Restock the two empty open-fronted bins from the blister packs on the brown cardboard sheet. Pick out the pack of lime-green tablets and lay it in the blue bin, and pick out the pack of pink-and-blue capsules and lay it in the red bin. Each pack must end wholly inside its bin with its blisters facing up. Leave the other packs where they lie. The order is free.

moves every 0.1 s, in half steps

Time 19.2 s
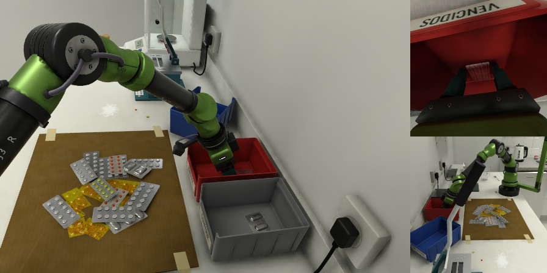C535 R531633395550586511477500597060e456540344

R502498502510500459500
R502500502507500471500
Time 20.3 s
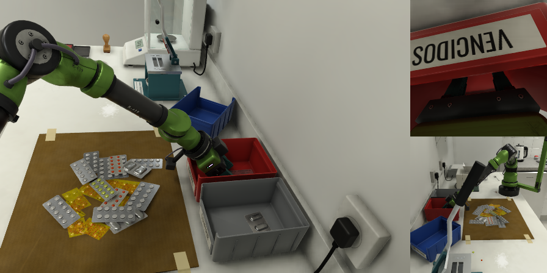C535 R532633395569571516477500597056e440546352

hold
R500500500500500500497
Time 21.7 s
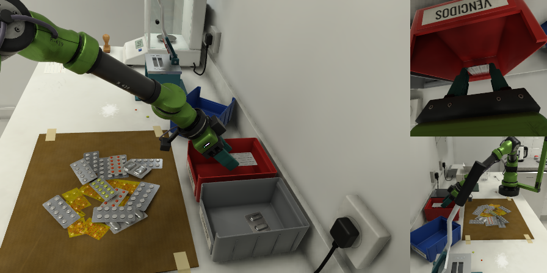C535 R528617394569571516477500597048e436535345

hold
hold
hold
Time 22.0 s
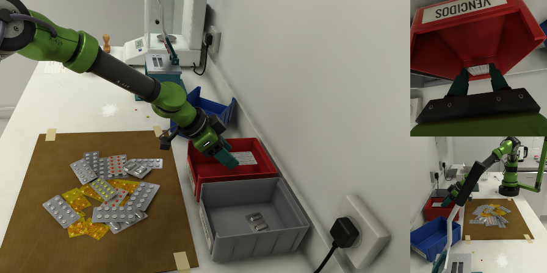C535 R528617394569571516477500597048e436535345

R506474499481480491500
R512448500462460483500
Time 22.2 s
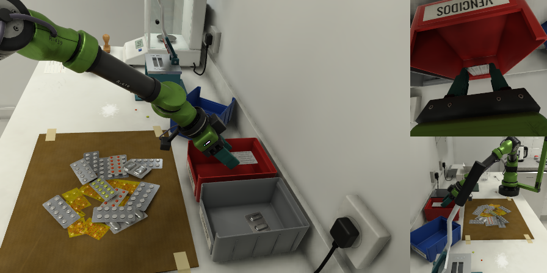C535 R528615394570570516472506596048e436534344

R514442501447448478500
R514454503440442475500
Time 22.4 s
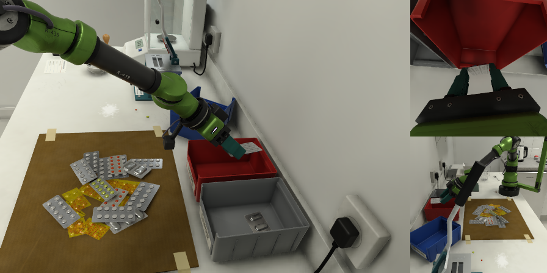C535 R530609395572568517456526586048e437531342

R512468502436440472500
R510480502434442472500
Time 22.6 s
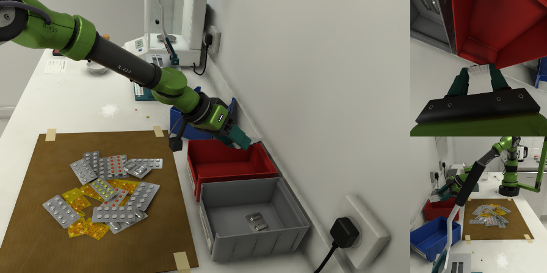C535 R531605395575564517442549565048e437530340

R506490501432444473500
R506496501432444473500
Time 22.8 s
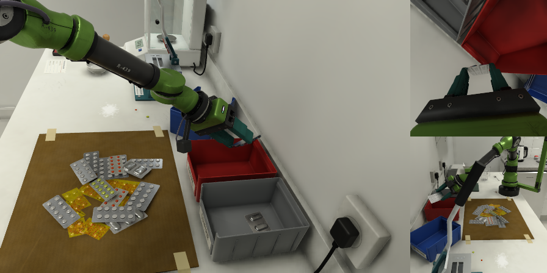C535 R532604395577561517437568538048e436530341

R506502501430446471500
R506504501430448471500
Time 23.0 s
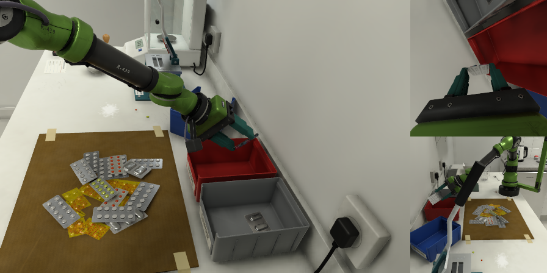C535 R532604395580558518441580506048e436531341

R506508503428450471500
R506508503428450471500e494516513
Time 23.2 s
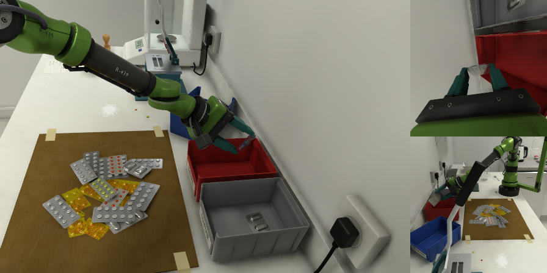C535 R533604395582554519452583473048e434532343

R506512503426452470500e493518515
R508512501426456470500e488524520
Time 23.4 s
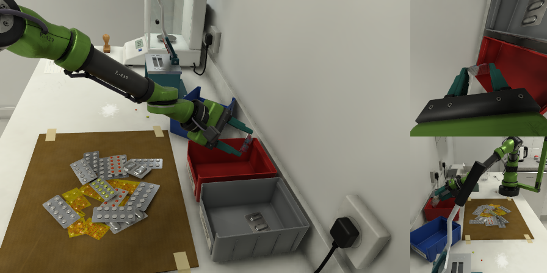C535 R534606396584550520468576443048e434534344

R509514504424458470500e484532523
R509516504424458470500
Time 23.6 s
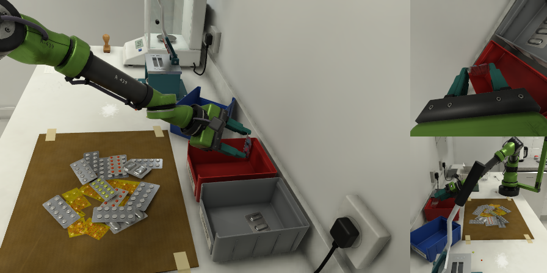C535 R535607396586546520486559420048e432538347

R509520504426460470500
R511526504430466471500
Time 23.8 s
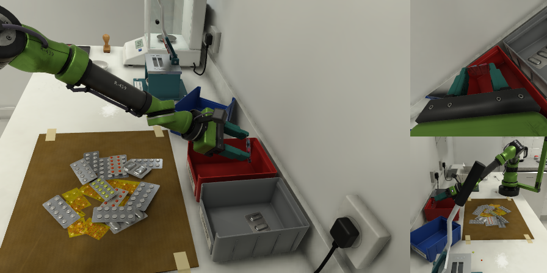C535 R536609396588542521505535406048e430542350

R511536504444474473500
R509544504459482478500
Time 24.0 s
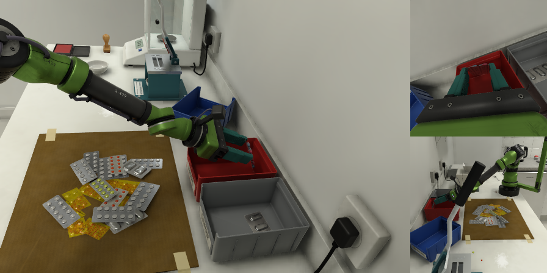C535 R537613397590538521517512402048e428548353

R506542503476490485500
R502532502491496492500
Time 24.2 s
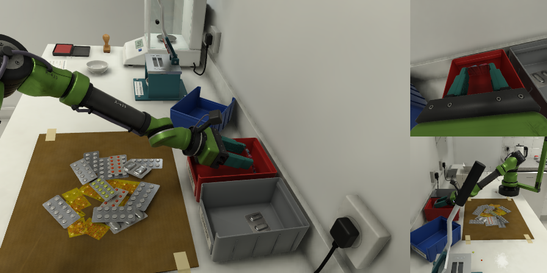C535 R538618397591535521522501402048e427555356

R500522500498498498500
R500514500
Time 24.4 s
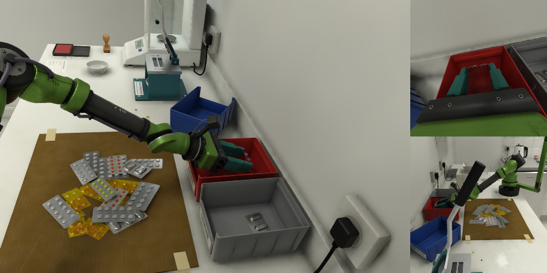C535 R538620397592534521523500403048e427557357

hold
R500502500
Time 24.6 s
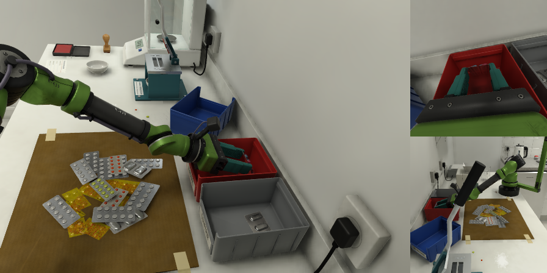C535 R538621397592534521523500403048e427558357

hold
hold
R496502499499500504500
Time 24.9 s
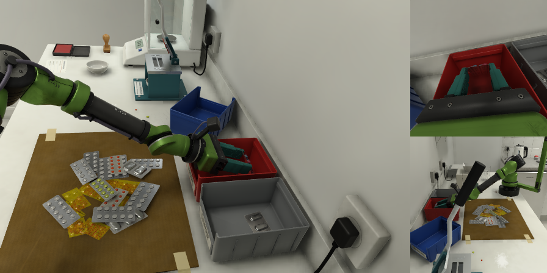C535 R538621397591534521523500403048e427558357

R492506499499500506500
R489508496498500512500
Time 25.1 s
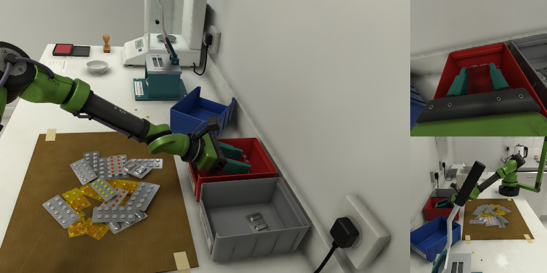C535 R537622397591537521523500403048e427557357

R485514495494500519500
R483516495494500523500
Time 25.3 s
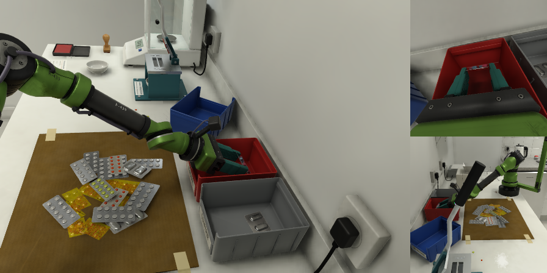C535 R535623396587544520523500403048e429553355

R479518494493500527500
R479518494493500529500
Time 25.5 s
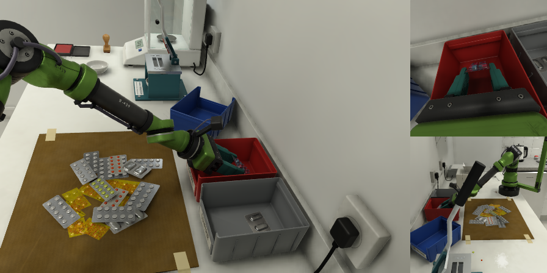C535 R532625396582554519523500403048e433547353

R481518494492500531500
R480520496492500533500
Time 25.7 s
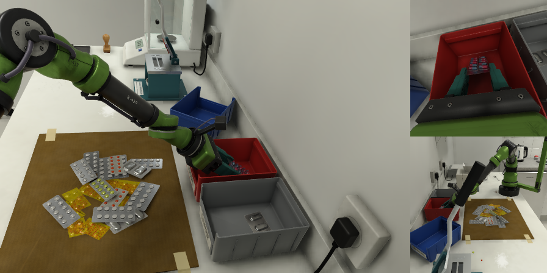C535 R530627395576563517522500403048e440541349

R482520497491500537500
R484518497491500537500
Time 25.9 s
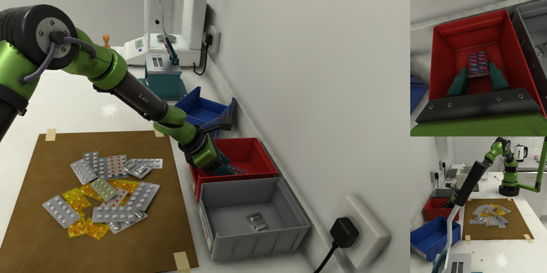C535 R529629395566573515522500402048e450536343

R487518496491498537500
R486518497489498537500
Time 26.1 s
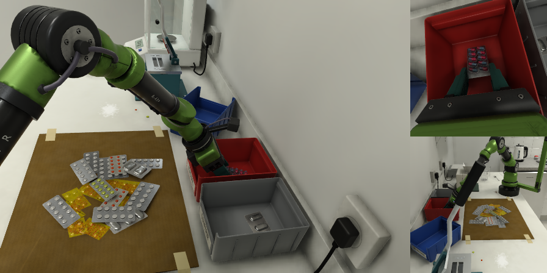C535 R527631394556582513522500402048e459535339

R490516498489498537500
R492514499492498533500
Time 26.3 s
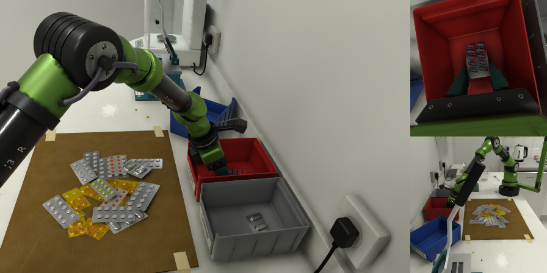C535 R526633394544589510522500402048e466536335

R494510499495498528500
R496504501497498518500
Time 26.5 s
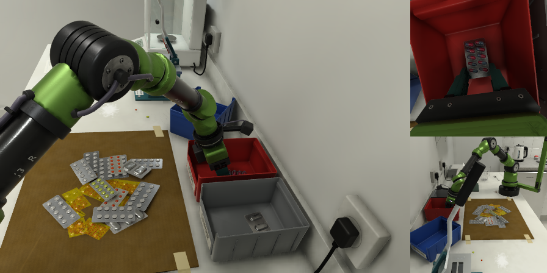C535 R526633394536593509523500403048e471537333

hold
hold
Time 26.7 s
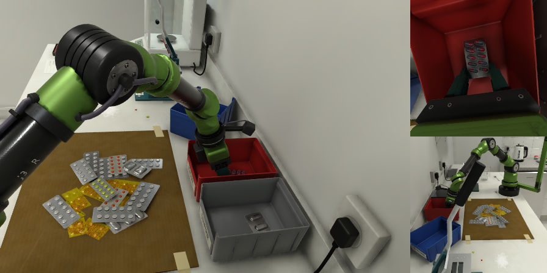C535 R526633394535593508523500403048e472538333

hold
R502500498500500500512
hold
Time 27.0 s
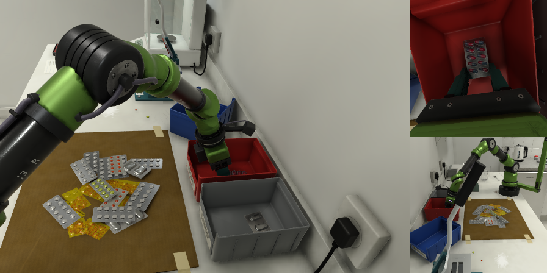C535 R526633394535593508523500403048e472538333

hold
hold
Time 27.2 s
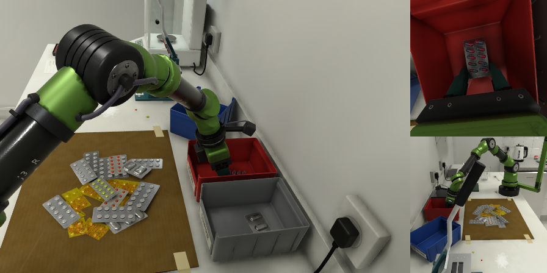C535 R526633394535593508523500403057e472538333

hold
hold
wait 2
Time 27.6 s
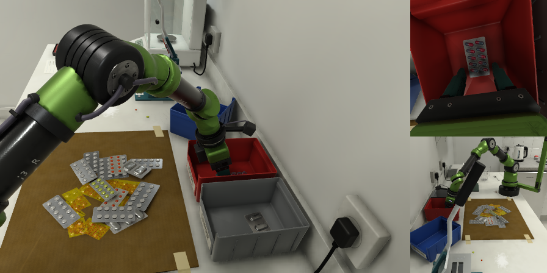C535 R526633394535593508523500403060e472538333

R496468499501506504497
R490434498502514511496
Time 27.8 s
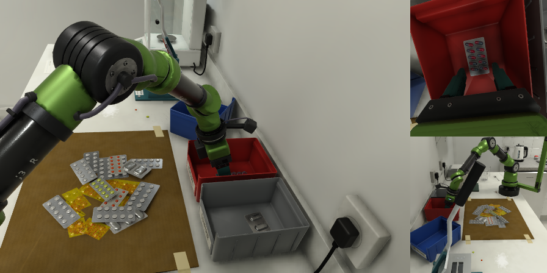C535 R525629394533594508520501402060e472537332

R474414495503520515500
R455414490505526517500
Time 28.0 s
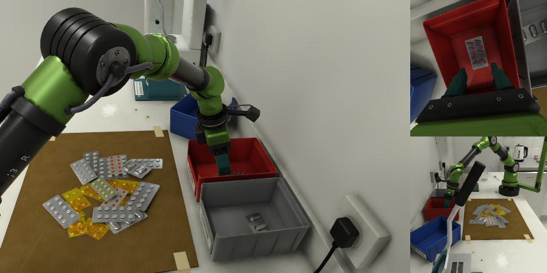C535 R522620393528596507512504401056e471533329

R432430483505532515497
R412454480506536513500
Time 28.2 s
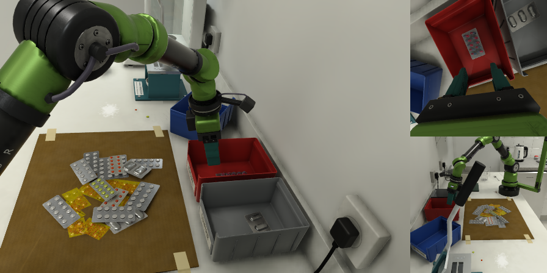C535 R514613391524597506499506400053e467528326

R398478477506538511497
R397494475506536509500
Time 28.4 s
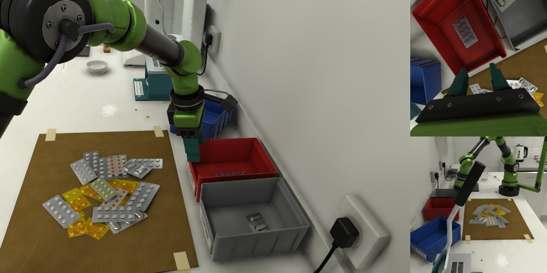C535 R503611389521598506485509402050e462522323

R394506477507534507497
R396512477507534507500
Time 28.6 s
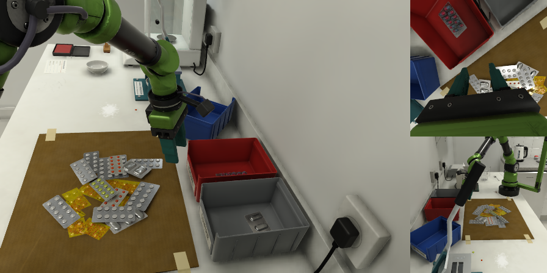C535 R492612387519598506472511404047e456518321

R397520475507534507497
R399526475507534507500
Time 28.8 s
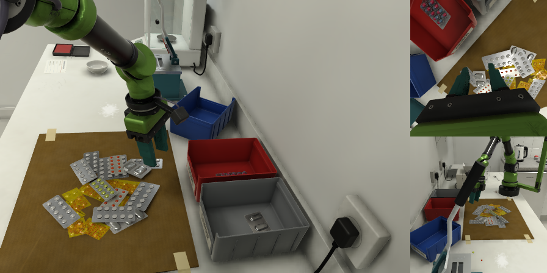C535 R481614384518598506460513409044e452516319

R400534478505534507497
R404540478505532507500
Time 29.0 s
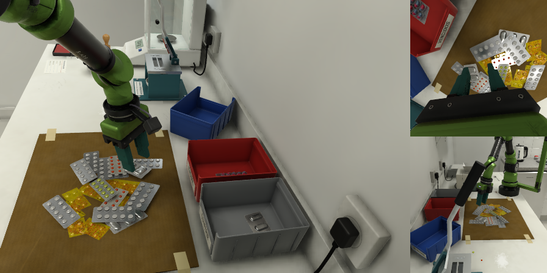C535 R470618382516598506449514415041e447514318

R410546480505530507497
R420546481505528505500
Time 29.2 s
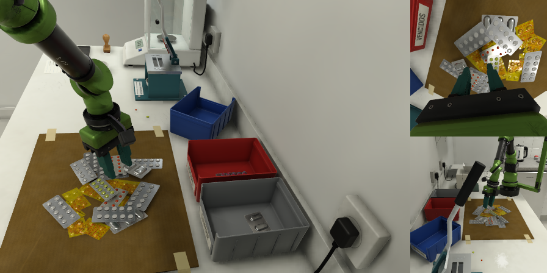C535 R461623379515599506440514421038e444514318

R435540486503522505497
R451532489501516504500
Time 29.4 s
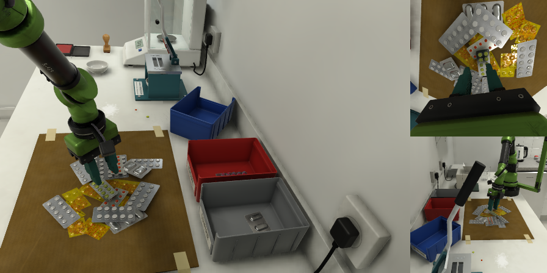C535 R454627378514599506434514426035e442514320

R473520493500510502497
hold
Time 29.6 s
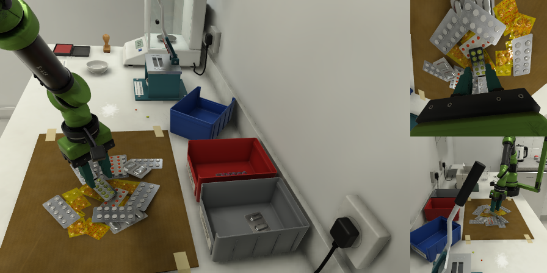C535 R452629377514599506432514428032e441515321

R500500500500500500497
hold
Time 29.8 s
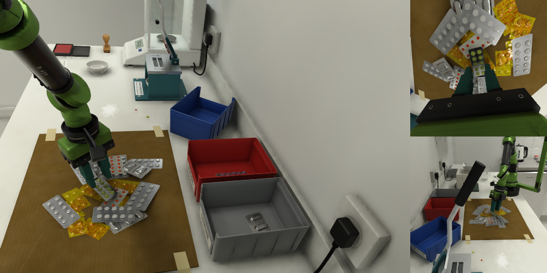C535 R452629378514599506432514428029e441515321

R502500500
R502510500500500502500
